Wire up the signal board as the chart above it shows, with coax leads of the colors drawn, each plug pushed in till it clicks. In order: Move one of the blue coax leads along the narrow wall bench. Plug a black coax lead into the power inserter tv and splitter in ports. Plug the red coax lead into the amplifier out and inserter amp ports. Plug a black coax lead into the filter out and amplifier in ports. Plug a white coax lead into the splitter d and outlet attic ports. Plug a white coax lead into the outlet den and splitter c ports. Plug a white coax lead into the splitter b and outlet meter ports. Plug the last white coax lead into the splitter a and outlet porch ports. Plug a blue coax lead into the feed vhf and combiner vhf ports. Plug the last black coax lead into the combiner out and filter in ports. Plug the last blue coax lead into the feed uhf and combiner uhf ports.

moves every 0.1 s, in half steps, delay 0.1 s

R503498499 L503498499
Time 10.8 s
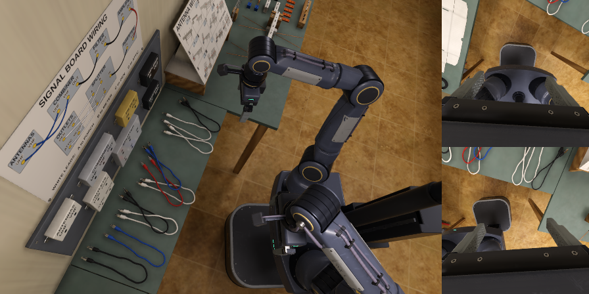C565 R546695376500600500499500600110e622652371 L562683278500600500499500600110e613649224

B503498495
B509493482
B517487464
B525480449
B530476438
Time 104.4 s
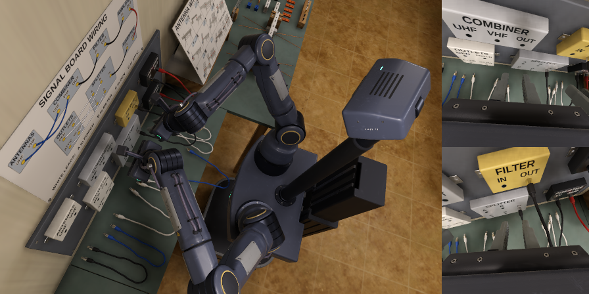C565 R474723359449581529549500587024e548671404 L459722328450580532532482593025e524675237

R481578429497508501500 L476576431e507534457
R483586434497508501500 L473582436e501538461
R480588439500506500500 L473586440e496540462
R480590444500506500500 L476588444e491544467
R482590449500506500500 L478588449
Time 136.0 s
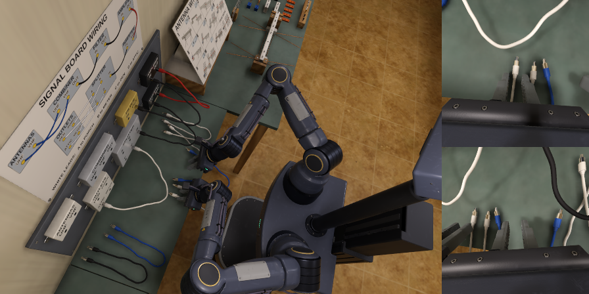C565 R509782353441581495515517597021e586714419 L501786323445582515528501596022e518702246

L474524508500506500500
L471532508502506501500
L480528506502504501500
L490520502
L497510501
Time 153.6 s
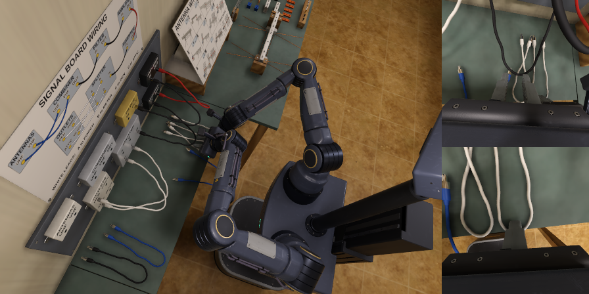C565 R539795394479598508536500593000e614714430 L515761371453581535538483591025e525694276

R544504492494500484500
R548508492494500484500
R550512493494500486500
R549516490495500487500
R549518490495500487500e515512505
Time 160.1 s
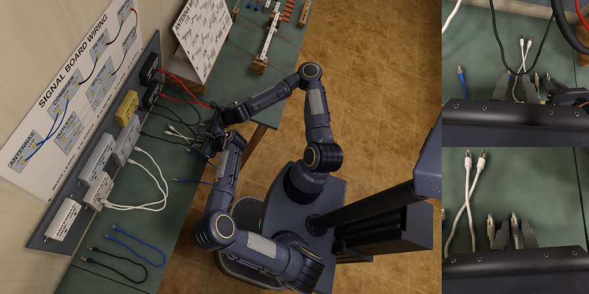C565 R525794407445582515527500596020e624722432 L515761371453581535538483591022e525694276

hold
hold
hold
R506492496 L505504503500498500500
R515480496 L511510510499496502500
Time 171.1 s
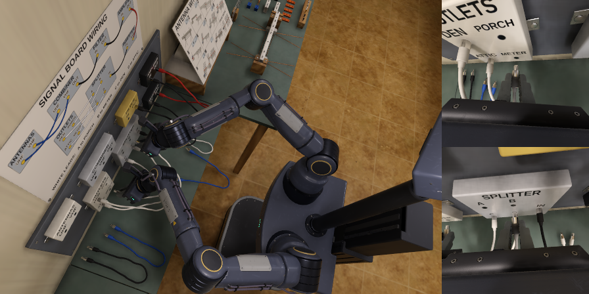C565 R462750361443580519532500595012e562702391 L448766318434575494531534589013e519699253

R491498505 L491498505
R492498503 L492498503
R492498503 L492498503
R492498503 L490498502
R491498505 L491498505
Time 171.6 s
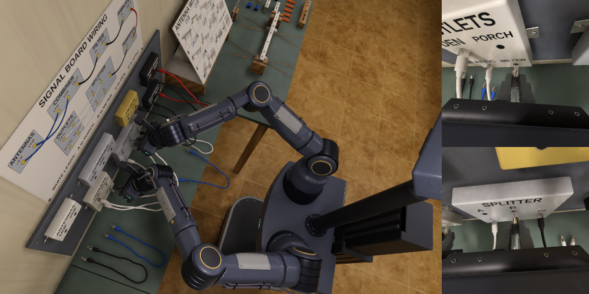C565 R459750362443580520533500594012e561703389 L445766319434575494531534589013e519701255

R490498506 L491498505
R488498506 L488498506
R486498506501500503500 L486498506
R486498506 L486498506
R483498507 L483498507
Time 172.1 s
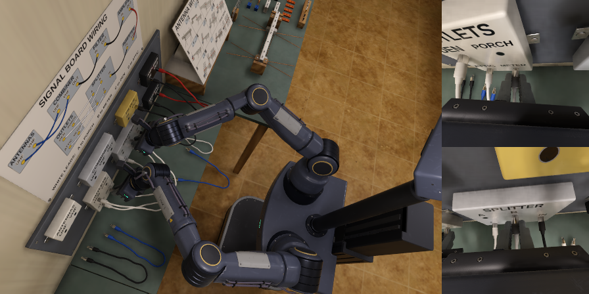C565 R457749362444580520533500595012e559704387 L443766319435575493531534589013e518702257

R482498509 L483498507
R485498508 L486498506
R488498506 L491498505
R494498504501500503500 L496498505502502501500
R498498504499500502500 L499498502
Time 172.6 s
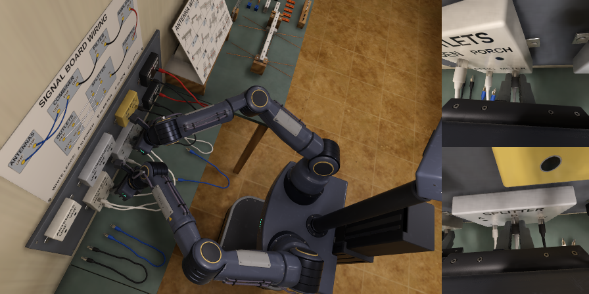C565 R456749362444581519533500595012e559704386 L442765320435576493530535589013e518703258

R502498501500500500500 L504498502501500498500
R504498502500500500500 L504498500
hold
L504498502500502500500
hold
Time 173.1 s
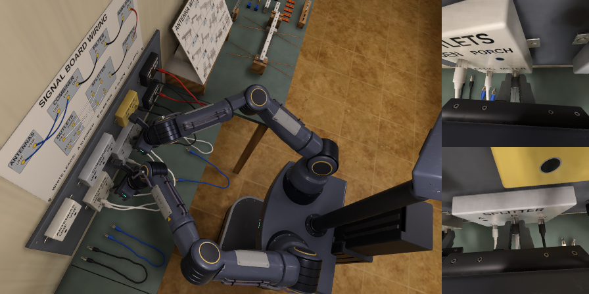C565 R456749362445581519532500595012e559703386 L442765320436576493531534589013e518702258

R502498501500500500512 L504498502500502500512
hold
L504498500500500500500
hold
hold
hold
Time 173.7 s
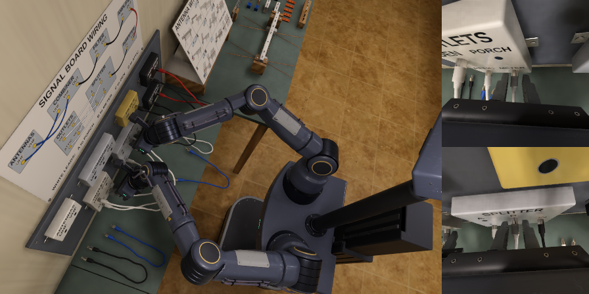C565 R456749363445581519532500595024e559703386 L442765320436576493531534589025e518702258

R503498499
R508492497 L506492501
R515482496 L515482501
R523472493e507492508 L526474501
R529470492499500497500 L531472500503500499500
R541478489498502495500 L543474498505500498500e508482475
R557488483498502495500 L559478493508500497500
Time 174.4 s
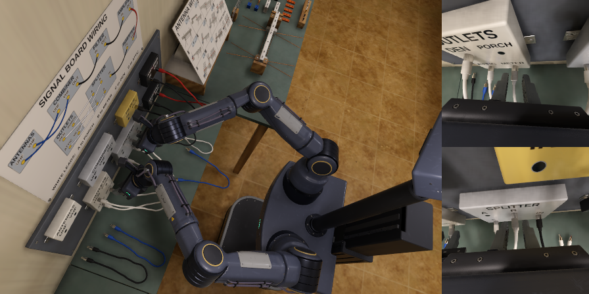C565 R461744361446582519532500595024e562700389 L448760320436577494531533589025e520697254

R577498479497500492500 L577484493511502496500
R591508482496500489500e534478534 L590490492512502494500
R601518484494502488500e537484538 L599498497512502493500
R604526488495502487500e539488539 L601504502514500494500
R604534492495502487500e540490537 L602510509516500494500
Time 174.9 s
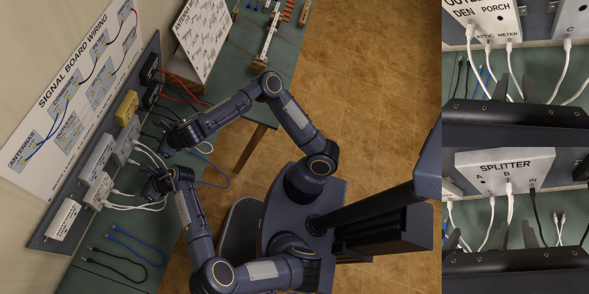C565 R480745357451586517533500594024e570694396 L467758319439579502533524591025e524689245

R600540499495502487500e540494537 L599514516517502493500
R596548508495502487500e541500540 L593522523515502492500
R592552516495502487500e541504540 L587526531515502492500
R588556525494502486500 L583532540517502493500
R583562531494502484500 L578536546517502493500e482526529
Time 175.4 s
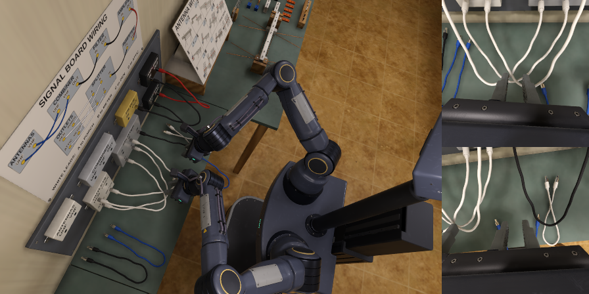C565 R506757358462591514535500594024e581693406 L492762324443581514535508593025e527686242

R575564538496500485500 L571538556515502492500e476534540
R570568545495500487500 L565542563515502492500e476538550
R559566548494502488500 L557542565514502494500e479540557
R554566550494502488500 L550542566513502495500e480544559
R543560549496502489500 L543538563513502495500
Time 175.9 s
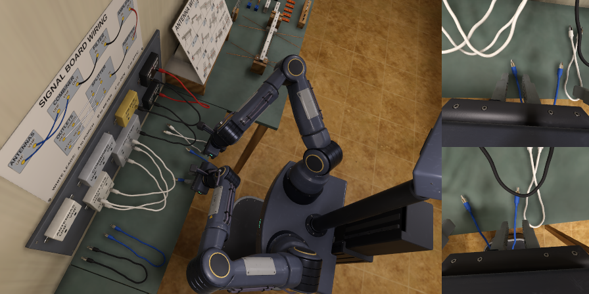C565 R527776370474596510536500593024e596699419 L511774341449582528537491593025e520697257

R531548542497500492500 L533528551511502496500
R519538529499500493500 L526522539509500495500
R510526520498502495500 L518514527506500496500
R502512510 L512506512
hold
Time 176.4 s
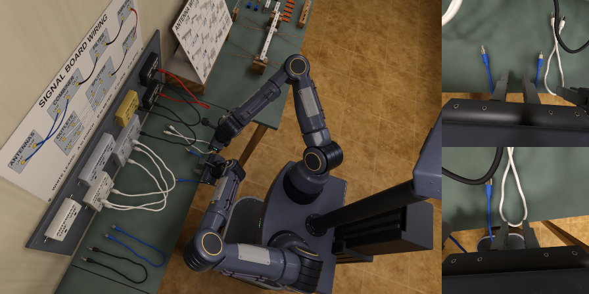C565 R532787379481598507537500593024e600703422 L518781352452581534537483591025e519702266

L501498498502500501500
hold
hold
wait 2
R500498496
Re496512503
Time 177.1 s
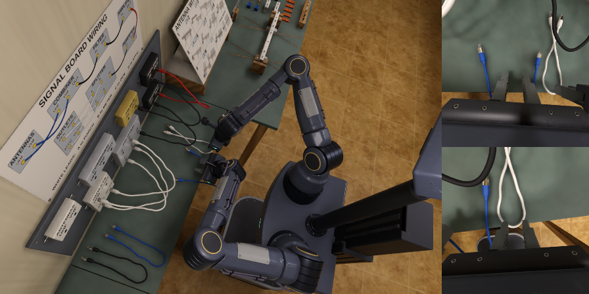C565 R532787379481598507537500593024e600703422 L518781353452581535537482591025e519703265

hold
hold
hold
R501498498500500500476
hold
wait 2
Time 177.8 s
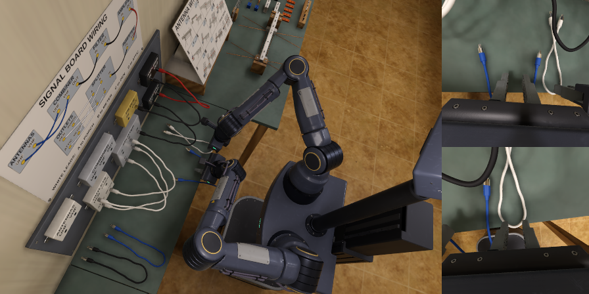C565 R532787379481598507537500593019e599704423 L518781352452581535537482591025e519703265

hold
hold
R500500500
R494508499
R488516501
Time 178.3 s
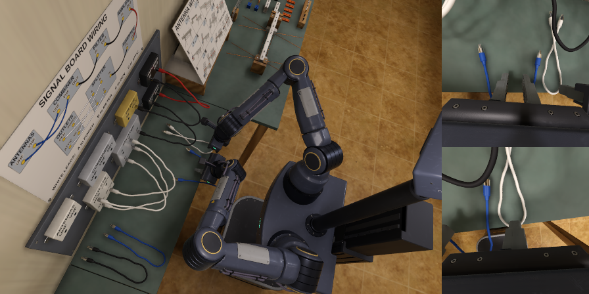C565 R531788379481598507537500593000e599705423 L518781352452581535537482591025e519703265

R487524500
R487528500
R492524498
R503518499
R518508500501498498500
